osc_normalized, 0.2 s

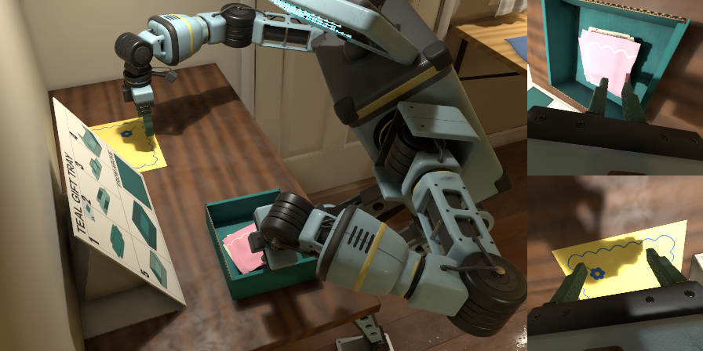R 675 -132 63, 1 0 -100, -29 96 0, 91. L 396 353 77, 12 -48 -87, -21 84 -50, 22. Base. Camera 473 998 823, -8 -76 -65, -100 9 2

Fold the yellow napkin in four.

[0.000, 0.000, 0.000, 0.000, 0.000, 0.000, -0.65, -0.001, 0.008, 0.097, 0.105, 0.027, 0.002, 0.57, 0.000, 0.000, 0.000]
